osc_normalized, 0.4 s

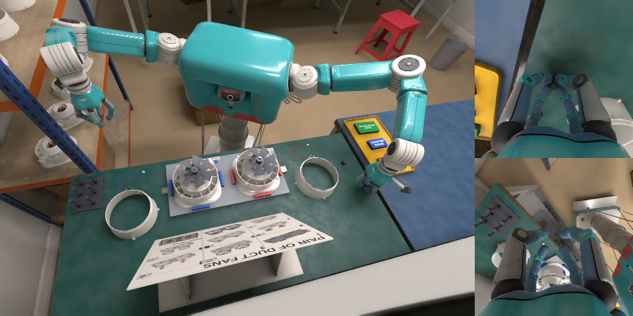R 448 -341 175, 0 0 -100, -60 80 0, 29, tips 0 -21 123, 21 0 123, 0 21 123, -21 0 123. L 341 577 30, 1 0 -100, 99 16 1, 11, tips 0 12 122, 13 0 122, 0 -13 123, -12 0 122. Base. Camera 832 180 764, -53 -9 -84, -26 96 6

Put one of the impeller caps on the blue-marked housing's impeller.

[0.000, 0.000, 0.000, 0.000, 0.000, 0.000, 0.54, 0.000, 0.000, 0.000, 0.000, 0.000, 0.000, 0.000, 0.000, 0.000, 0.000, 0.000, 0.000, 0.122, -0.424, 0.269, 0.000, 0.000, 0.000, 1.00, 0.000, 0.000, 0.000, 0.000, 0.000, 0.000, 0.000, 0.000, 0.000, 0.000, 0.000, 0.000, 0.000, 0.000, 0.000]
